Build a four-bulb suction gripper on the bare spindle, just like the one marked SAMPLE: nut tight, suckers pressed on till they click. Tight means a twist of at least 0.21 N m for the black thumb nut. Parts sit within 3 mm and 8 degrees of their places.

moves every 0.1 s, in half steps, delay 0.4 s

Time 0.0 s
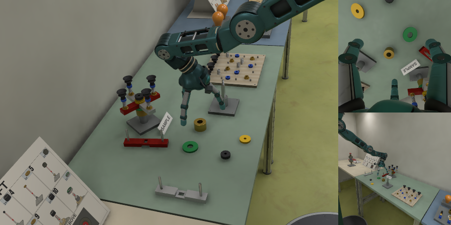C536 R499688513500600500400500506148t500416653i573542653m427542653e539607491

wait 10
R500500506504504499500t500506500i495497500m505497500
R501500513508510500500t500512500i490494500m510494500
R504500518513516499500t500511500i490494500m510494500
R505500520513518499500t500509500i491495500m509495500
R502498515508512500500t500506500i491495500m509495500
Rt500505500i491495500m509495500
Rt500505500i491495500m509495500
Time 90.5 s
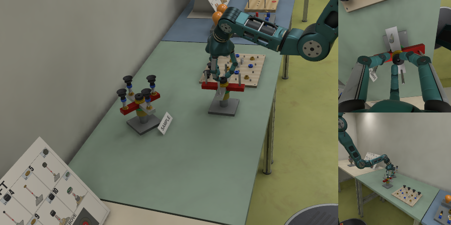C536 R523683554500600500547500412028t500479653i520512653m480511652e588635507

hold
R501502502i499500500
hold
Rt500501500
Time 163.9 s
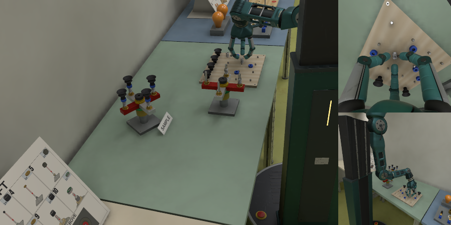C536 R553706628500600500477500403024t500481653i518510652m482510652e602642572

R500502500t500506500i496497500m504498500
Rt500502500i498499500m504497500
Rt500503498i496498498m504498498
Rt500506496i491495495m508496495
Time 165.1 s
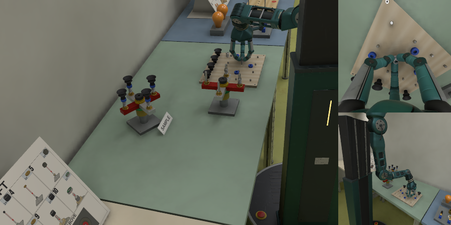C536 R553708628500600500477500403008t500491652i512507653m488507652e602642572

R453438419498470499500
R450446414498466499500
R447452411498466499500
R447456411498466499500
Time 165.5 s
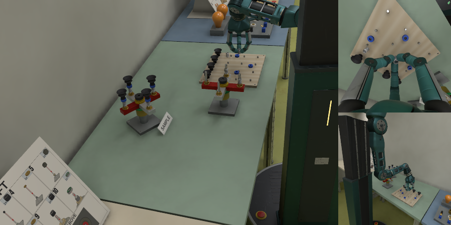C536 R548693620500600501488501401008t500491652i512507653m488507652e603642570

R446458409500464500500
R444462407500464500500
R445466405498464499500
R445468405498464499500
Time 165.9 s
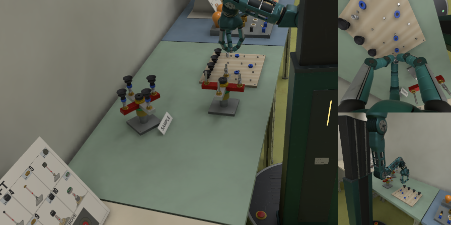C536 R537682602500600500512500401008t500491652i512507653m488507652e601642569

R442470406498464501500
R444474407498464501500
R449478412498466499500
R456484424498470499500i488493493m510496495
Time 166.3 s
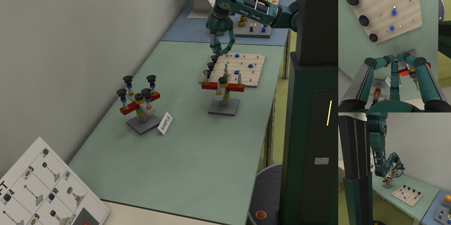C536 R525674582500600501538501407008t500491652i512507653m488507652e594641566

R467494446498480501500m510496495
R480504466498488501500m510496495
R491504485500494500500t500507496m510496494
Rm510496494
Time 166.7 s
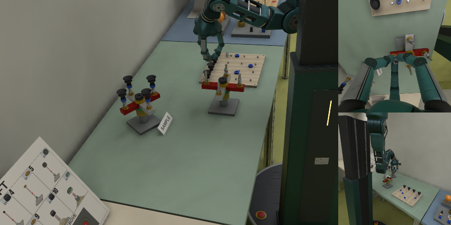C536 R513668563500600501560500420008t500491652i512507653m488507652e584638561

Rm511496494
Rt500507497m511496495
R500502500m511496495
R500510500m511496495
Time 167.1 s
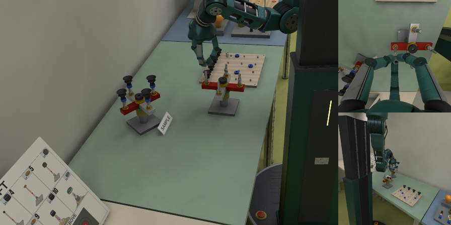C536 R510669557500600501567500425008t500491652i512507652m488507652e580636558

R501518502m511496495
R501522502m511496495
R501522502m511496495
R500518500m511496495
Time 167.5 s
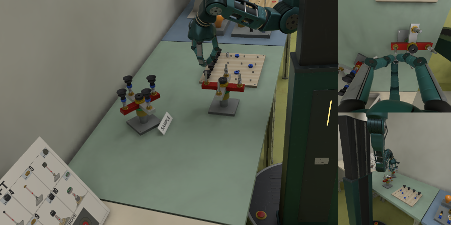C536 R509669557500600500567500425008t500491652i512507652m488507652e580636558

R500514500m511496495
R500512500m511496495
R500512500m511496495
R500516500i488494493m511496495
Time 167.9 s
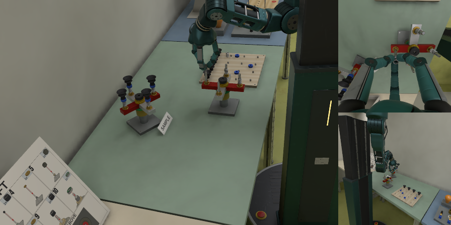C536 R510673557500600500567500425008t500491652i512507652m488507652e582637559

R500520500i488494493m511496495
R502524501i488494493m511496494
R502524501i488494493m511496494
R500524500i488494493m511496494
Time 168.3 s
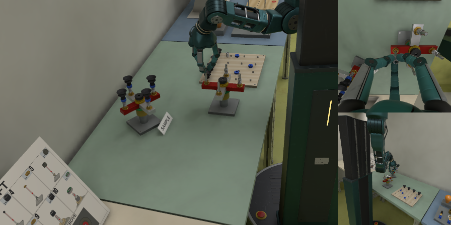C536 R509676557500600500567500425008t500491652i512507652m488507652e582637559

R500524500i488494493m511496494
R500518500i488494493m511496494
R500510500i488494493m511496494
Rm511496495
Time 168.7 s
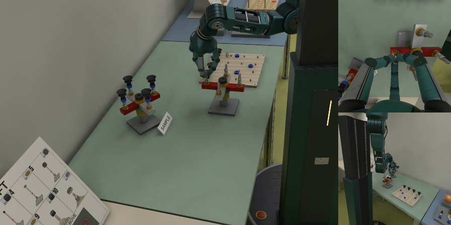C536 R510681557500600500567500425008t500491652i512507652m488507652e584638559

Ri488494494m511496495
Ri488494494m511496495
Ri488494493m511496494
Rt500505497i490495495m509497496
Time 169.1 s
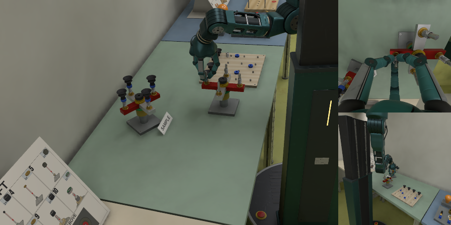C536 R510685557500600500567500425008t500491652i512507652m488507652e584638559

R500500500500498500500t500502499i497498498m503499499
R500500500500494500500t500499500i501500500m499500500
R499498502500494500500t500499500i501501500m499501500
R502496501500494500500t500498500i501501500m498501500
